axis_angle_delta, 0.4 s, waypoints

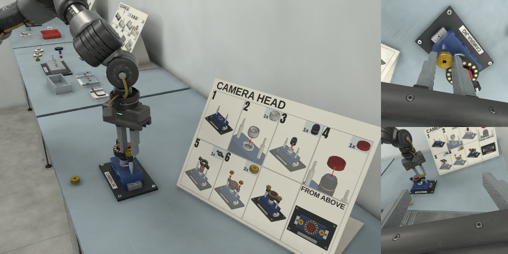R 512 -339 1173, 59 75 -30, 77 -64 -6, 110. L 617 68 938, 0 0 -100, -94 34 0, 24. Camera 889 -715 1414, -13 88 -45, 99 15 0

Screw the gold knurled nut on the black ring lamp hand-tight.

right position: 0.0 0.0 0.0; rotation: -0.09 -0.01 -1.00 0.1
left position: 0.0 0.0 0.0; rotation: 0.04 -0.01 -1.00 0.6; gripper: 3.9
